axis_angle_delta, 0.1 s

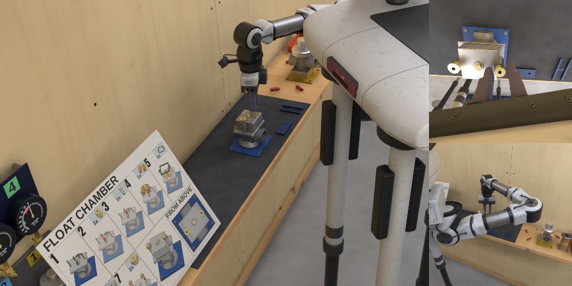R 472 264 124, 0 -1 -100, 91 -42 0, 24. Base. Camera -895 642 1004, 80 -14 -58, -25 -96 -10

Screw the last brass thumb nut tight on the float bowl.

position: 0.0 0.0 0.0; rotation: 0.00 0.00 1.00 30.0; gripper: 0.0
base: 0.0 0.0 0.0
